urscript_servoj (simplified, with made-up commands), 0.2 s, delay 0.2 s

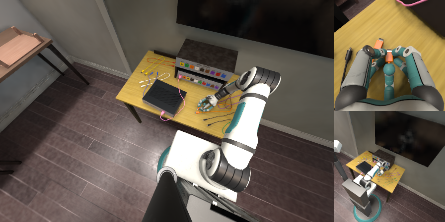R joints 3 66 84 32 70 -15, 509 98 778, -49 52 -70, 81 -1 -58, 26, tips 0 -22 147, 21 -7 147, 12 16 146, 12 -17 93, -19 -6 147. Torso joints 714. Base. Camera 0 209 1637, 39 16 -91, 37 -93 0
servoj([0.0600, 1.1557, 1.4710, 0.5552, 1.2141, -0.2563])
rq_move(213)
set_thumb([0.000, -0.022, 0.147])
set_index([0.021, -0.007, 0.147])
set_middle([0.012, 0.016, 0.146])
set_ring([0.012, -0.017, 0.093])
set_little([-0.019, -0.006, 0.147])
set_torso([0.714])
set_base([0.000, 0.000, 0.0000])

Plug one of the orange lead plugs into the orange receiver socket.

rq_move(248)
set_thumb([0.000, -0.017, 0.147])
set_index([0.016, -0.005, 0.147])
set_middle([-0.001, 0.000, 0.136])
set_ring([0.012, -0.017, 0.094])
set_little([-0.001, 0.000, 0.137])
set_base([0.000, 0.000, -0.0001])
